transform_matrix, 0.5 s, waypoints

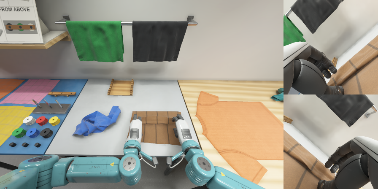R 462 -167 790, 63 0 -78, 78 0 63, 28, tips 15 25 124, 21 68 125, 4 68 125. L 464 20 789, 63 0 -78, -78 0 -63, 28, tips 15 -25 124, 21 -68 125, 4 -68 125. Base. Head 0 45. Camera 181 0 1289, 71 0 -71, 0 -100 0
right matrix: 0.005 0.780 0.626 0.462 1.000 -0.005 -0.003 -0.167 0.001 0.626 -0.780 0.790; gripper: 0.028; thumb: 0.015 0.025 0.124; index: 0.021 0.068 0.125; middle: 0.004 0.068 0.125
left matrix: -0.004 -0.777 0.630 0.464 -1.000 0.004 -0.001 0.020 -0.002 -0.630 -0.777 0.789; gripper: 0.028; thumb: 0.015 -0.025 0.124; index: 0.021 -0.068 0.125; middle: 0.004 -0.068 0.125
base: 0.000 0.000 0.000
head: 0.001 0.785

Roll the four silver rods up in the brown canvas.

right matrix: 0.012 0.914 0.405 0.461 1.000 -0.010 -0.006 -0.168 -0.001 0.405 -0.914 0.809; gripper: 0.057; thumb: 0.015 0.009 0.124; index: 0.021 0.085 0.125; middle: 0.004 0.085 0.125
left matrix: -0.002 -0.913 0.407 0.461 -1.000 0.002 -0.001 0.019 0.000 -0.407 -0.913 0.809; gripper: 0.055; thumb: 0.015 -0.009 0.124; index: 0.021 -0.084 0.125; middle: 0.004 -0.084 0.125
head: 0.003 0.784
